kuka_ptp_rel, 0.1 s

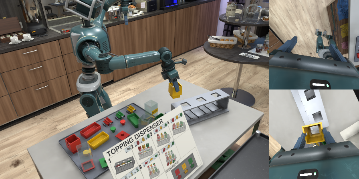R joints 108 73 -105 81 -84 76 -4, 513 -492 234, 29 6 -96, 19 -98 0, 56. L joints 157 64 -116 115 -50 110 -128, 300 291 430, 0 0 -100, 0 -100 0, 110. Torso joints 493. Base. Camera 240 -1506 831, 4 86 -50, 99 -9 -6

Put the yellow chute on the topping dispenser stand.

R: PTP_REL {A1 -0.07, A2 -0.30, A3 -0.04, A4 -0.20, A5 0.01, A6 -0.01, A7 0.09}
R: GRIP(50.8)
L: PTP_REL {A1 -0.21, A2 0.06, A3 -0.12, A4 -0.22, A5 -0.24, A6 -0.02, A7 -0.31}
SET_base({forward 2.0, left 1.6, turn_left -0.12})
